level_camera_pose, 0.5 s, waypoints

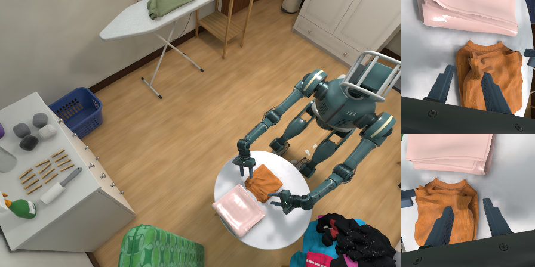R 314 1371 442, 18 75 -64, -77 51 39, 46. L 450 1375 301, -61 75 26, -29 -51 81, 44. Base. Camera 2134, 2 88 47, 100 -2 0
R579843360518575436423551539046 L612844325439575526471449581044 B500500500

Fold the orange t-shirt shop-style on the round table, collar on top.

L612844325439575526471449581047
